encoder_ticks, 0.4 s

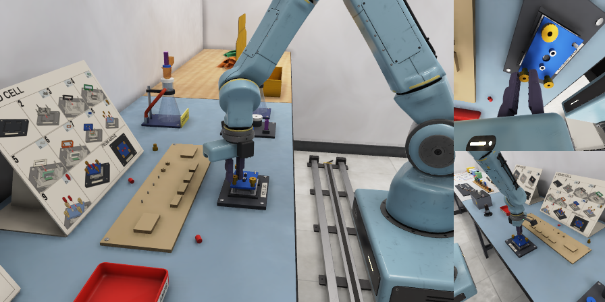R joints 21 29 24 124 -33 36 -115, 466 -12 60, 0 -1 -100, -80 -60 0, 15. Torso joints 461. Base. Camera 381 765 459, 13 -91 -40, -99 -14 1
2284,2375,2325,3464,1677,2459,743,15,461,0,0,2048

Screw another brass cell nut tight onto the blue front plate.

2147,2359,2161,3463,1840,2435,1210,5,461,0,0,2048
